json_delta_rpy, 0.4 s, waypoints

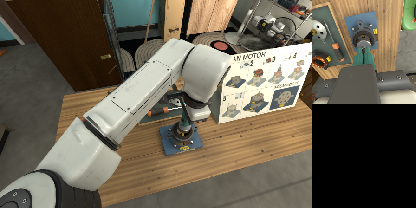R 697 37 167, 0 0 -100, -100 -3 0, 8. Base. Head -12 56. Camera 512 181 576, 55 -11 -83, -20 -98 0

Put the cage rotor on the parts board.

{"arm": {"position": {"x": 42.9, "y": -5.8, "z": 40.1}, "rotation": {"roll": 0.1, "pitch": 0.0, "yaw": -0.1}, "grip": 0.00}, "base": {"forward": 0.2, "left": -0.2, "turn_left": 0.0}, "head": {"pan": 0.1, "tilt": 0.0}}
